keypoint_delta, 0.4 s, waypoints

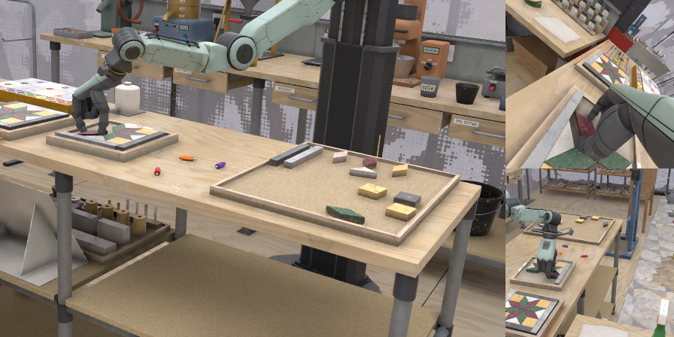R -401 492 1777, 9 99 -5, -89 11 44, 22, tips 19 28 148, 20 86 150, 8 52 87, -13 49 77. Base. Camera 535, 2 31 95, 100 -8 0

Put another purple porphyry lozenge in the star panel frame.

R489498506536486484530500487t500499500i499499500m500500502r500500503 B500500500
